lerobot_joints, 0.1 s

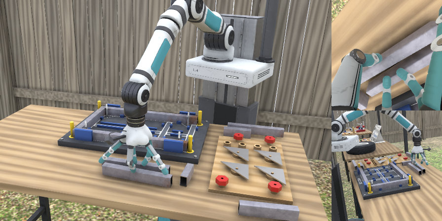R joints -5 59 75 0 46 166, 699 54 33, 0 0 -100, -95 -33 0, 41, tips 0 -28 147, 113 -37 129, 17 23 147, -17 23 147, -113 -37 129. Torso joints 796. Base. Camera 1429 698 597, -76 -55 -35, -59 81 2
{"j1.pos": -4.7, "j2.pos": 58.8, "j3.pos": 75.3, "j4.pos": 0.2, "j5.pos": 46.0, "j6.pos": 165.5, "grip.pos": 26, "thumb_x.pos": 0.0, "thumb_y.pos": -28.2, "thumb_z.pos": 146.7, "index_x.pos": 112.6, "index_y.pos": -36.5, "index_z.pos": 129.2, "middle_x.pos": 17.0, "middle_y.pos": 23.2, "middle_z.pos": 146.5, "ring_x.pos": -16.5, "ring_y.pos": 23.1, "ring_z.pos": 146.6, "little_x.pos": -112.5, "little_y.pos": -36.7, "little_z.pos": 129.1, "t1.pos": 796.4, "forward.pos": 0.0, "left.pos": 0.0, "turn_left.pos": 0.0}

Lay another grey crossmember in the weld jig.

{"j1.pos": -4.7, "j2.pos": 60.4, "j3.pos": 74.6, "j4.pos": 0.1, "j5.pos": 45.1, "j6.pos": 165.9, "grip.pos": 20, "thumb_x.pos": 0.0, "thumb_y.pos": -23.7, "thumb_z.pos": 146.7, "index_x.pos": 112.0, "index_y.pos": -35.8, "index_z.pos": 129.5, "middle_x.pos": 14.5, "middle_y.pos": 19.8, "middle_z.pos": 146.5, "ring_x.pos": -14.0, "ring_y.pos": 19.5, "ring_z.pos": 146.6, "little_x.pos": -112.6, "little_y.pos": -36.8, "little_z.pos": 129.1, "t1.pos": 796.4, "forward.pos": 0.0, "left.pos": 0.0, "turn_left.pos": 0.0}
